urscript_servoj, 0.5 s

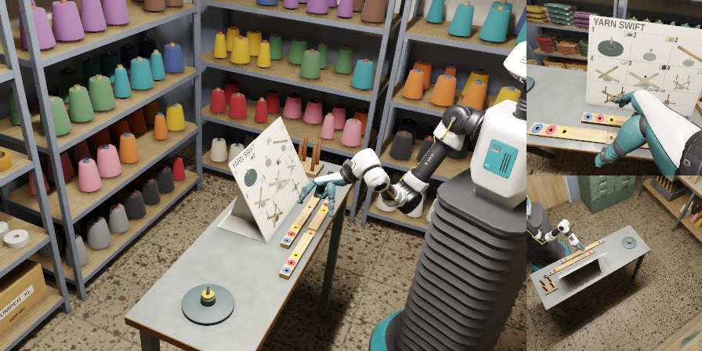R joints 19 12 115 -19 -97 80, 501 -360 126, 48 12 -87, 21 -98 -2, 96, tips 15 -12 123, 24 106 124, 6 107 126, -10 40 66, -22 40 59. Torso joints 354. Base. Camera 1522 492 1044, -57 -63 -52, -76 65 6
servoj([0.3361, 0.2023, 2.0109, -0.3271, -1.6994, 1.3884])
rq_move(0)
set_thumb([0.015, -0.012, 0.123])
set_index([0.024, 0.106, 0.124])
set_middle([0.006, 0.107, 0.126])
set_ring([-0.010, 0.040, 0.066])
set_little([-0.022, 0.040, 0.059])
set_torso([0.354])
set_base([0.000, 0.000, 0.0000])

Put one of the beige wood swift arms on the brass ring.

servoj([0.2721, 0.2624, 2.0358, -0.2550, -1.6759, 1.3789])
rq_move(38)
set_thumb([0.015, 0.000, 0.124])
set_index([0.024, 0.094, 0.125])
set_middle([0.006, 0.095, 0.125])
set_ring([-0.010, 0.040, 0.065])
set_base([0.000, 0.000, -0.0001])
